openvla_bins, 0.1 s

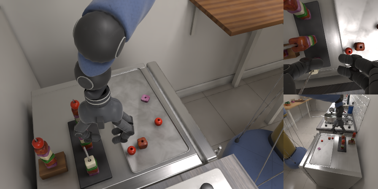R -104 130 671, -1 67 74, 99 -9 9, 31, tips 0 -28 158, 15 26 160, -15 26 160. Camera 1548, -1 -67 -74

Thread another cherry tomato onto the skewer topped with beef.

134 129 132 128 144 147 52 128 128 128 128 128 128 128 128 128
